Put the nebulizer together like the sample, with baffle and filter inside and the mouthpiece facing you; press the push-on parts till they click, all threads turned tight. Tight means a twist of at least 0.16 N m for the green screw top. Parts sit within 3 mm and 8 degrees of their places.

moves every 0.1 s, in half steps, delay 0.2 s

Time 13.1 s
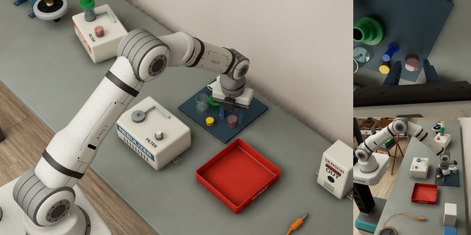C548 R530841548500600500593500464045e475723500

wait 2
R498498499500500500460
R500498500500500500460
R500500500500500500460
R500500500500500500460
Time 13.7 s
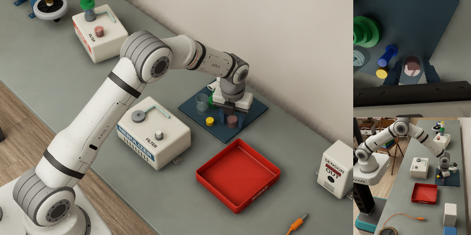C548 R530844548500600500593500464045e476725501

R500500500500500500465
hold
hold
hold
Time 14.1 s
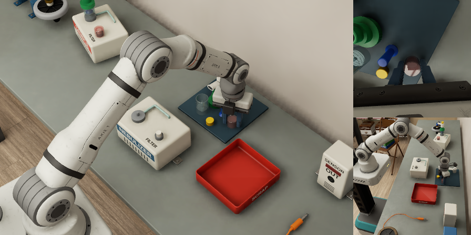C548 R530844548500600500593500464032e476725501

R497476498
R491450495
R473432486
R450428478
R434432470
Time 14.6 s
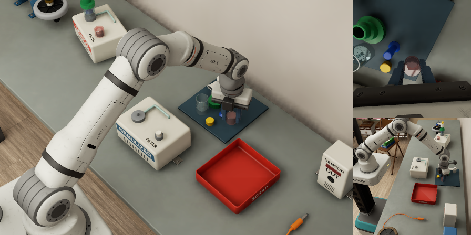C548 R529837547500600500593500464032e475722500

R423440466
R416450462
R412454460
R411460459
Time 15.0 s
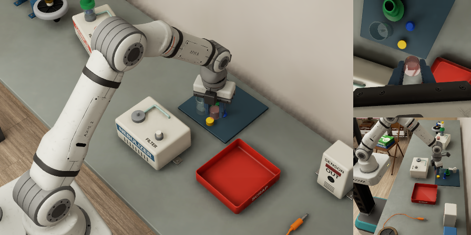C548 R514824540501600500593500464032e464707493

R411466459
R409472458
R408478459
R412488460
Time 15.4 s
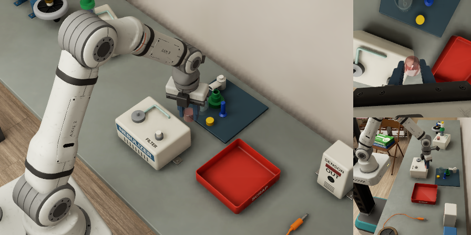C548 R495816532501600500593500464032e450695484

R421498465
R447512476
R470520487
R489518496
